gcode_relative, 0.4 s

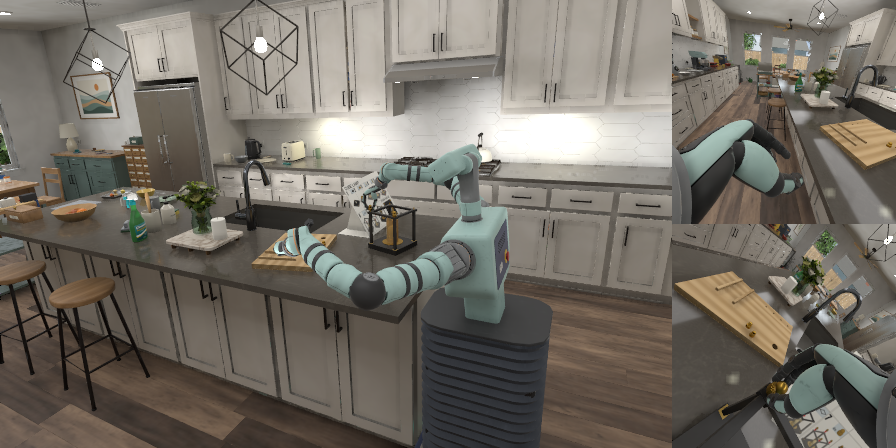R 593 -409 209, 0 0 -100, 100 2 0, 12, tips 13 26 104, 20 51 105, 5 51 105. L 562 300 250, 18 -75 -64, -97 -23 0, 13, tips 13 -21 104, 13 -58 106, 6 -37 62. Base. Camera -251 1393 786, 47 -82 -31, -87 -48 -6

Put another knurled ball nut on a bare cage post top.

T1 G91 G1 X-0.9 Y0.3 Z-5.2 A0.0 B0.0 C0.0 S0.0
T1 M100 (thumb) -1.0 -2.9 1.1
T1 M100 (index) 0.4 2.9 0.3
T1 M100 (middle) 0.2 2.1 1.0
T2 G91 G1 X0.0 Y0.0 Z0.0 A0.0 B0.0 C0.0 S13.1
